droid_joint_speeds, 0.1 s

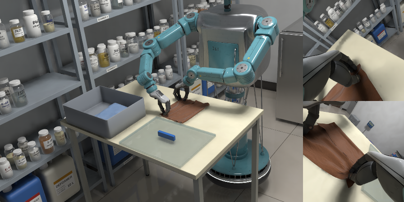R joints 73 34 -85 68 110 -57 -69, 530 -152 14, 0 -1 -100, 1 100 -1, 0, tips 16 43 122, 20 56 124, 4 53 122. L joints 65 3 -91 88 61 -49 -5, 345 -158 14, 0 -2 -100, 1 100 -2, 19, tips 16 -34 123, 21 -67 124, 4 -69 124. Torso joints 300. Base. Camera 1858 994 953, -66 -61 -44, -63 76 -12

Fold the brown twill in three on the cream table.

[0.00, 0.00, 0.00, 0.00, 0.00, 0.00, 0.00, 1.00, 0.000, 0.000, 0.000, 0.000, 0.000, 0.000, 0.000, 0.000, 0.000, 0.00, 0.00, 0.00, 0.00, 0.00, 0.00, 0.00, 0.91, 0.008, -0.069, -0.018, 0.000, 0.039, -0.010, 0.000, 0.020, 0.000, 0.000, 0.000, 0.000, 0.00]
